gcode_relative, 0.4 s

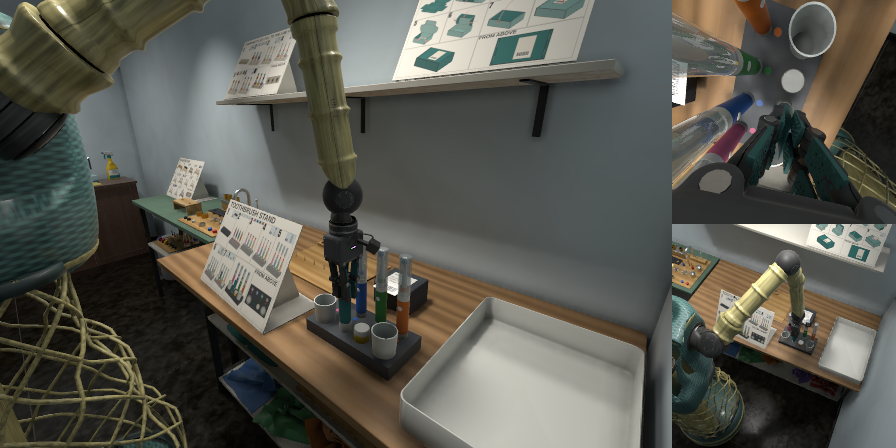R 516 -529 945, 0 0 -100, -100 5 0, 10. Base. Camera 7 -945 1335, 72 62 -32, 65 -76 -2

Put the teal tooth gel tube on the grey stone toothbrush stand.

G91 G1 X-0.2 Y0.2 Z-22.3 A0.0 B0.0 C0.0 S0.0
